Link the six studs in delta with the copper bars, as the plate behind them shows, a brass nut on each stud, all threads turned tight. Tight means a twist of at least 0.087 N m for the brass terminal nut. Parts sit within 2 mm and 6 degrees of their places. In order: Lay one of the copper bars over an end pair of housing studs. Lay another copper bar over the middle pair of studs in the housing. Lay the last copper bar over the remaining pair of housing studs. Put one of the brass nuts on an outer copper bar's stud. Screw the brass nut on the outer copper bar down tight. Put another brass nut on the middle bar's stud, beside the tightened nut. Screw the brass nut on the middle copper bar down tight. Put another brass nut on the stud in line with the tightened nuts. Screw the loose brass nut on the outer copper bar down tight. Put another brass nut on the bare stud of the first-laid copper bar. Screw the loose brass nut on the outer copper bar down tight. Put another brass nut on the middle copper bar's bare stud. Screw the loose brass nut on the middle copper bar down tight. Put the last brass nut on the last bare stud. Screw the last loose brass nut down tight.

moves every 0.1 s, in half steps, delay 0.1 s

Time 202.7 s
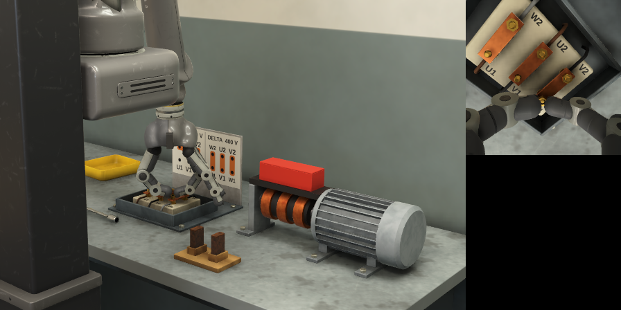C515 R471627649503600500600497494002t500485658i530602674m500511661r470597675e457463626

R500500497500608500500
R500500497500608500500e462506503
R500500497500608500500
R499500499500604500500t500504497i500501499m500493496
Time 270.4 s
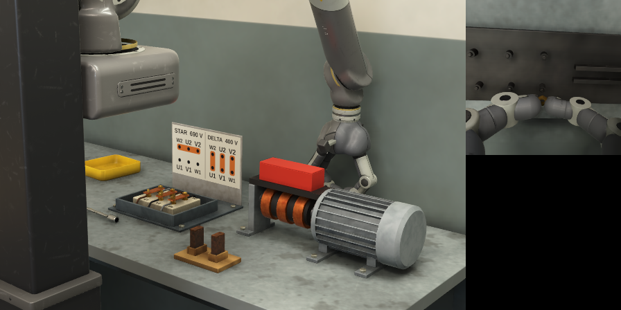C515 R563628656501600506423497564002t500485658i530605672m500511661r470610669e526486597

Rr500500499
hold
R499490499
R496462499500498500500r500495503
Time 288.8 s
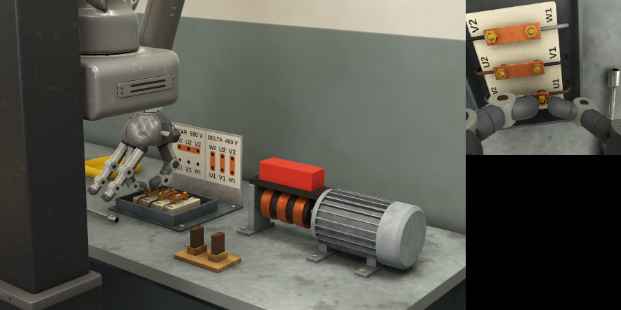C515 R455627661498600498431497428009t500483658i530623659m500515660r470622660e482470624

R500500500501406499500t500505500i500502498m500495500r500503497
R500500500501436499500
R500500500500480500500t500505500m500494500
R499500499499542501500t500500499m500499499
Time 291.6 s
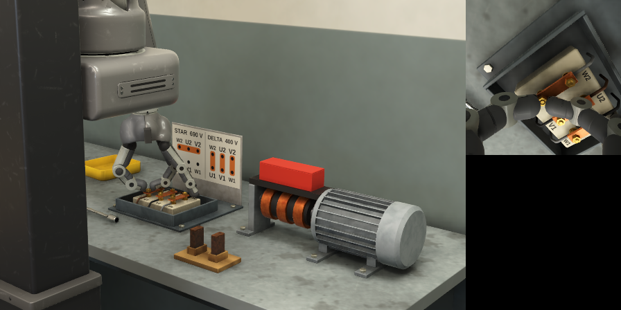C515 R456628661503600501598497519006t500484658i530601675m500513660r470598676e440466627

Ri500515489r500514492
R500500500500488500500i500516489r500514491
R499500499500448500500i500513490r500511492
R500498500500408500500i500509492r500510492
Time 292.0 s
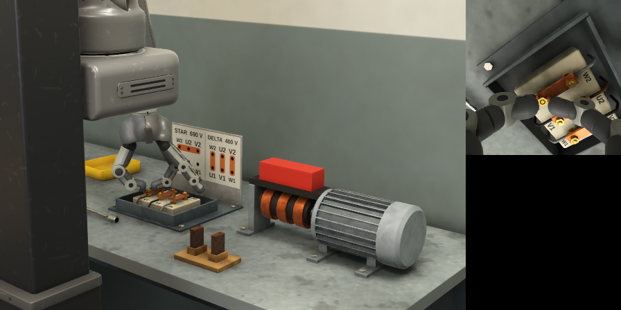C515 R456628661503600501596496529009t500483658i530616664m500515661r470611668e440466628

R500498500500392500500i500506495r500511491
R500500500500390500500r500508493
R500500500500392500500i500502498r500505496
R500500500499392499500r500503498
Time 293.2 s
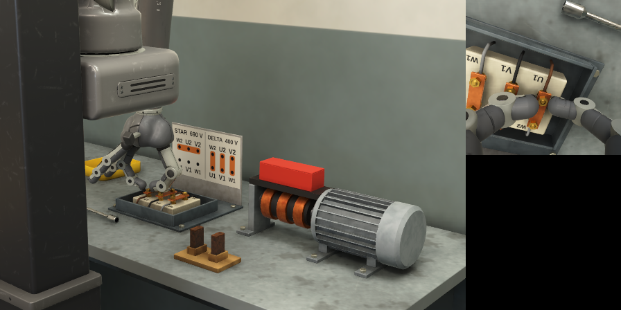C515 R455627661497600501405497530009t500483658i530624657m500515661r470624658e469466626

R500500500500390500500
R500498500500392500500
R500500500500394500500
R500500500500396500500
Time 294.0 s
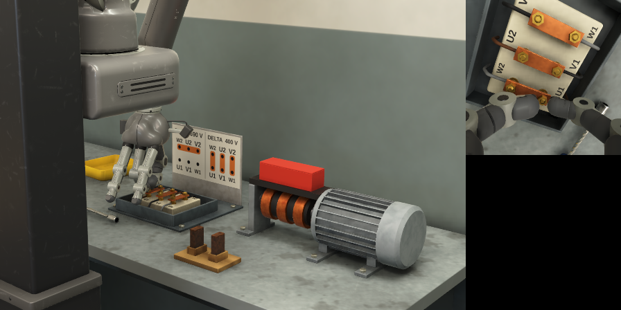C515 R456627661499600497476497403006t500484658i530624657m500513661r470624658e486473624

R499500499500518500500t500500499m500494499
R499500499500576500500t500501498i500499501m500496497r500500499
R499500499500600500500t500504497i500495504m500494495r500497502
R500500500500604500500t500506496i500493506m500492494r500493506
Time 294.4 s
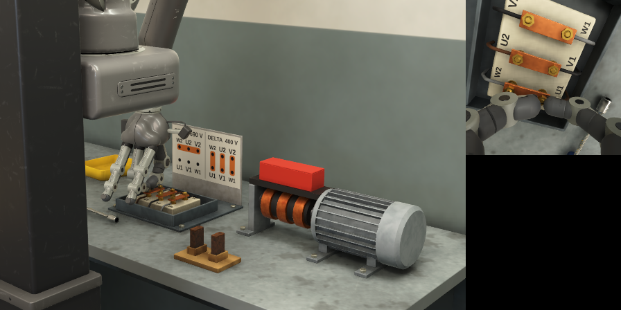C515 R455627661498600497451497413003t500485658i530624657m500511661r470622660e486472624

R500500500500606500500t500506497i500492506r500493505
R500500500500608500500i500492506m500491495r500494504
R500500500500610500500i500492506r500495504
R500500500500610500500i500492505r500492505
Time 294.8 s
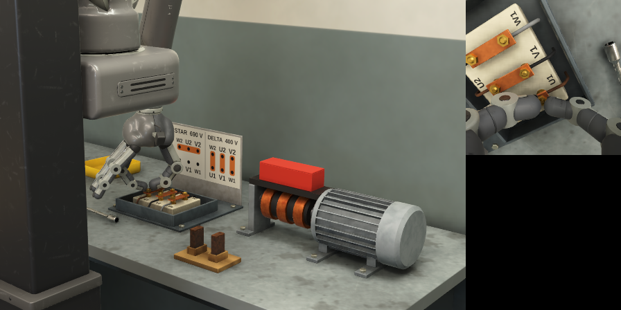C515 R455628661497600500403497478003t500485658i530614665m500511661r470612667e479469625

R500500500500608500500i500492505r500492505
R500500500500608500500i500492505r500495503
R501500499500608500500i500492504r500495503
R501500499500608500500i500492504
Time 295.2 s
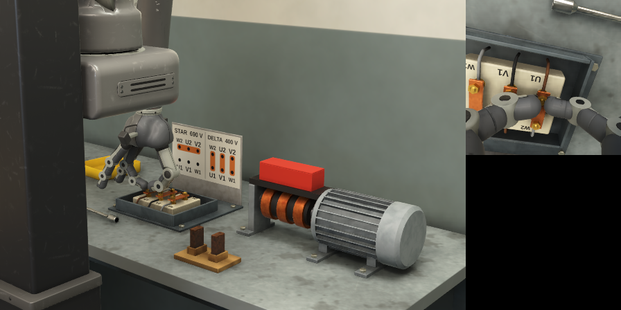C515 R455628661498600502419497559003t500485658i530605671m500511661r470604672e469466626

R501500499500610500500i500493504
R501500499500610500500
R501500499500608500500i500496502
R501500499500608500500
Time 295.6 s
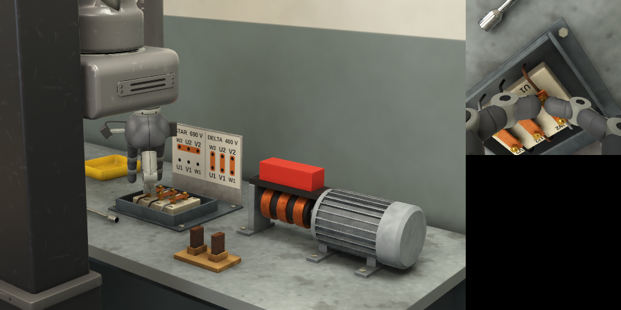C515 R456628661500600503492497600002t500485658i530597675m500511661r470601674e458465627

R501500499500608500500
R501500499500608500500
R500500497500608500500
R500500497500608500500m500491495
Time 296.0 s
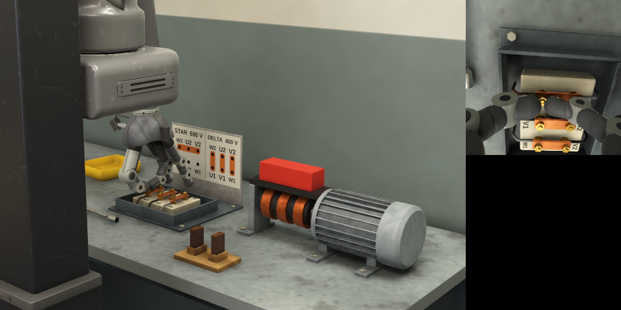C515 R456628661502600502577497564002t500485658i530595676m500511661r470601674e446465628

R499500499500586500500t500502499m500496498
R499500499500554500500t500499500m500501500
R500500500500528500500t500498500m500502500
Rt500496500m500503500
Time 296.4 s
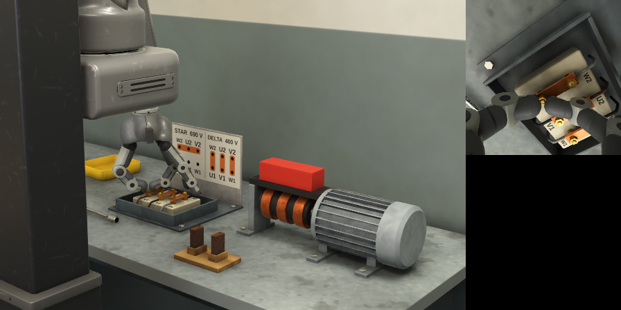C515 R456628661503600501597497523003t500485658i530595676m500511661r470601674e441466628

Rt500498500i500509496m500504500r500507496
Ri500519490m500502500r500513491
R500500497500498500500i500520488r500517488
R500500497500466500500i500516489r500515489
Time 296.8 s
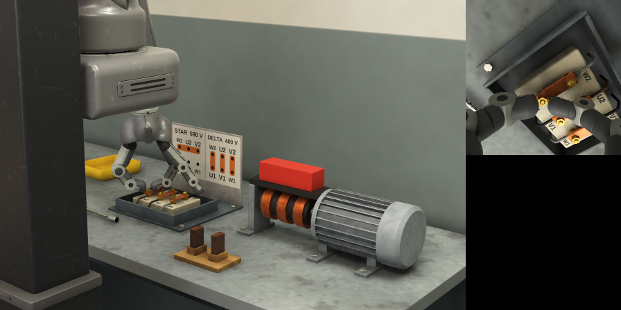C515 R456628661503600500598497521009t500483658i530608670m500515661r470610669e441466628

R500500500500420500500i500512491r500511492
R501498501500396500500i500508493m500500499r500506495
R501498501500392500500i500505496
R499500501500392500500r500502498
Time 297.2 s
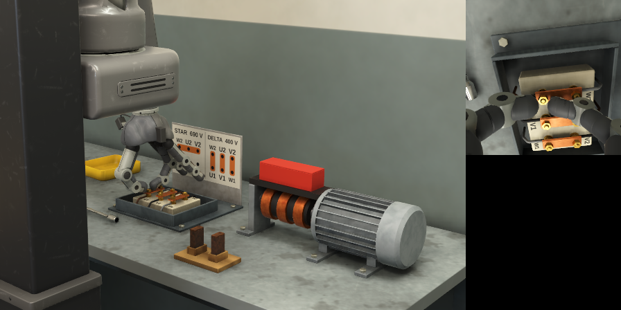C515 R456628661502600502567497574009t500483658i530622659m500515660r470623659e446465628

R500500500500392500500i500504496
R500500500500392500500i500502498
R500500500500392500500r500503497
R500500500500394500500i500503497
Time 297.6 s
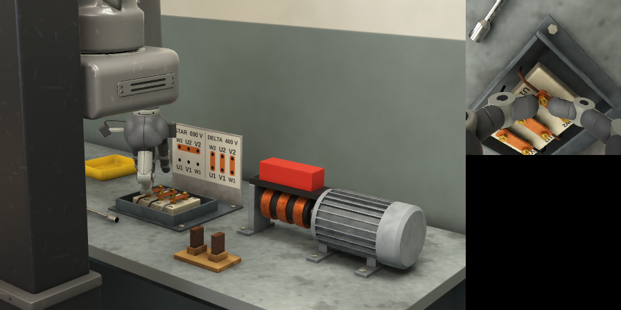C515 R455628661500600503489497599009t500483658i530623659m500515660r470622659e456465627

R500500500500394500500
R500500500500392500500
R501498499500392500500
R501498499500392500500
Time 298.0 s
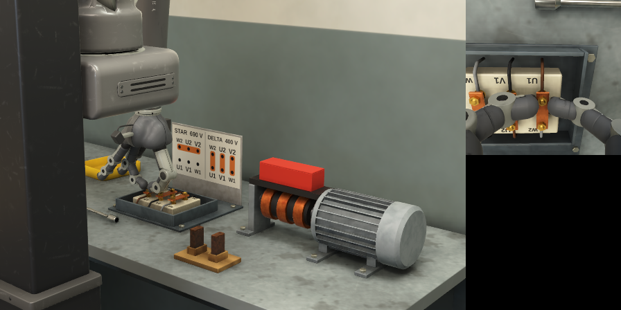C515 R455628661498600502412497548009t500483658i530622659m500515660r470622659e469466626

R501500499499392499500
R500502500499392499500
R500500500500392500500
R500500500500394500500
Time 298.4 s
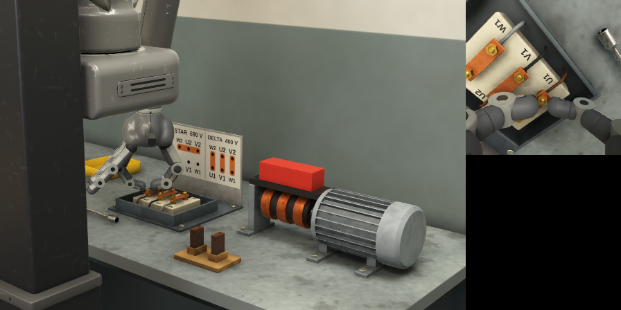C515 R455628661497600500403497476009t500483658i530622659m500515660r470622659e477468625

R501500499500398500500
R500500500500398500500
R500500500500396500500
R500500500500414500500t500505500i500502498m500495500r500502498
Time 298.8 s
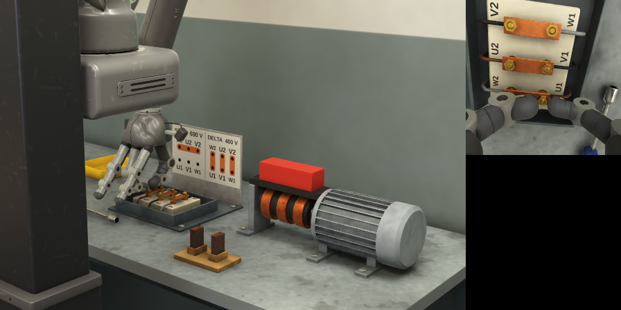C515 R456628661499600498451497413009t500483658i530622659m500515660r470622659e485472624

R500500500500442500500
R499500499500492500500t500505500m500495500
R499500499500554500500t500500499m500499500r500503497
R499502499500594500500t500502498i500502498m500497498r500502498
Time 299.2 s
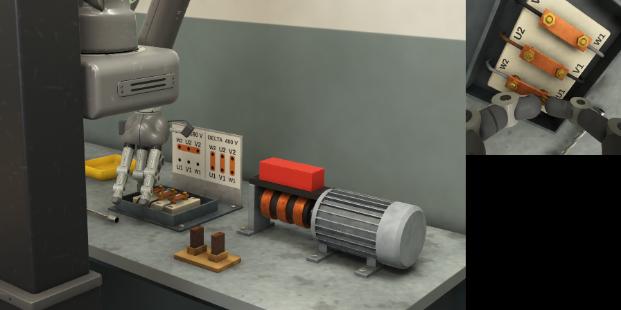C515 R456627661499600498465497406003t500486659i530621660m500511661r470621660e487473624

R500500500500604500500t500504497i500499501m500494496r500499501
R500500500500604500500t500505497i500495504m500492495r500495504
R500500500500608500500i500492506r500493506
R500500500500610500500t500506497i500492506m500491495r500492506e458482505
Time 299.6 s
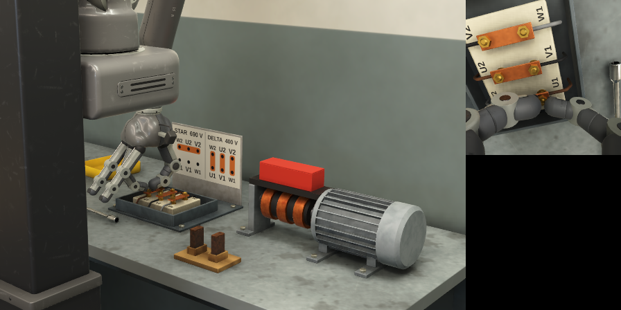C515 R455628661498600499412497452003t500485658i530618663m500511660r470617663e482470625

R500500500500608500500i500492506r500493505
R500498500500608500500i500492505r500496503
R500498500501608501500i500495503r500499501
R500500500501608501500
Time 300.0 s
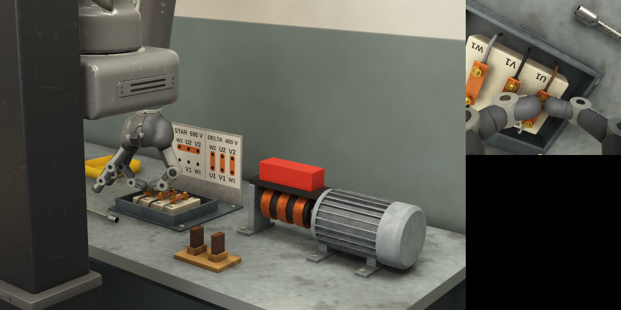C515 R455628661498600501406497535002t500486658i530607671m500511660r470608670e472467626

R500500500499608501500i500496502
R500498500499608501500i500495503
R500498500500610500500i500495503
R500500500500608500500i500496502
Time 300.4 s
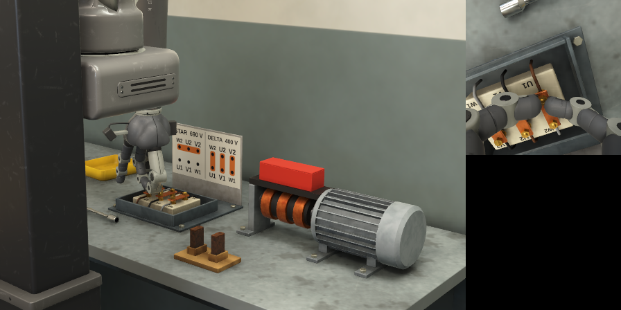C515 R456628661499600503465497594002t500486658i530603673m500511660r470608670e463465627

R500500500500608500500
R500498500500608500500
R500498500500608500500i500497501
R499498499500608500500
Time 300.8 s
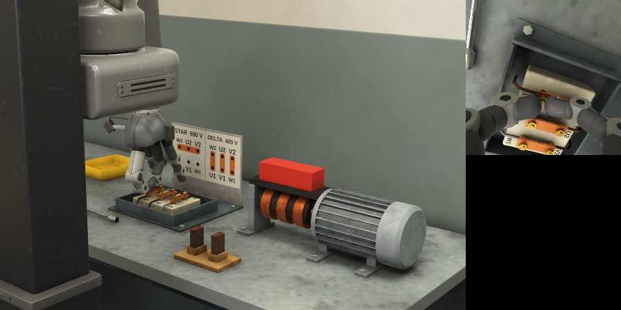C515 R456628661501600503547497588002t500486658i530599675m500511660r470608670e453465628

R499498499500608500500
R500498500500596500500t500503498m500494497
R500498500500566500500t500501500i500501500m500499500
R500498500501538499500t500499500m500501500
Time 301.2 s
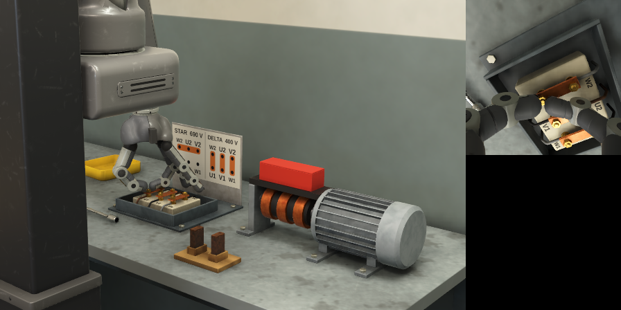C515 R456628661502600501596497527003t500486659i530597675m500511661r470608670e443466628

Rt500497500m500503500
R500500497500502500500t500496500
Rt500498500i500510494m500503500r500506496
Ri500515491r500508494
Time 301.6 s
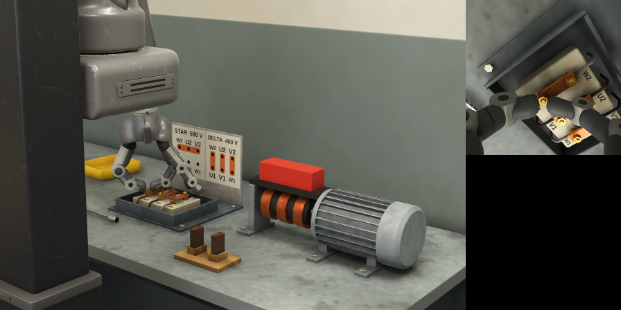C515 R456628661503600501598497519008t500483659i530598675m500514661r470608670e441466628

R500500500500482500500t500500499i500520487r500512491
R500500500499442499500i500516489m500500499
R501500501499410499500i500511491r500508493
R501500501500398500500i500506495
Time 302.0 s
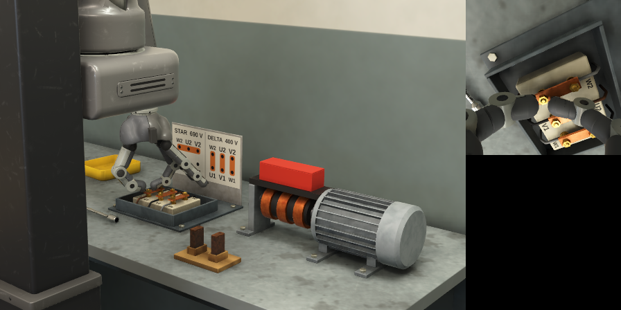C515 R456628661503600501588497548009t500483658i530620661m500515660r470620661e443466628

R500500500500396500500i500504496
R500500500500398500500r500502498
R500500500500398500500
R500500500500398500500i500504496
